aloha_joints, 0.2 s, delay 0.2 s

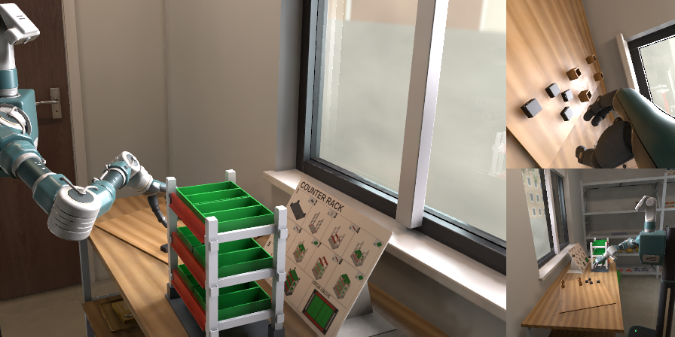R joints 57 51 -77 129 25 -69 28, 491 -85 133, 35 -27 -90, 69 72 5, 37, tips 15 21 124, 24 73 126, 6 73 125, -10 40 66, -21 39 60. Torso joints 686. Base. Camera 394 -1628 776, 21 93 -30, 98 -21 2
[0.996, 0.892, -1.340, 2.243, 0.436, -1.196, 0.482, 0.39, 0.015, 0.021, 0.124, 0.024, 0.073, 0.126, 0.006, 0.073, 0.125, -0.010, 0.040, 0.066, -0.021, 0.039, 0.060, 0.686, 0.000, 0.000, 0.000]

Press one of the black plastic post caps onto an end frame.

[0.890, 0.647, -1.396, 2.108, 0.276, -1.401, 0.705, 0.39, 0.015, 0.021, 0.124, 0.024, 0.073, 0.126, 0.006, 0.074, 0.126, -0.010, 0.040, 0.065, -0.021, 0.039, 0.059, 0.686, 0.000, 0.000, 0.000]
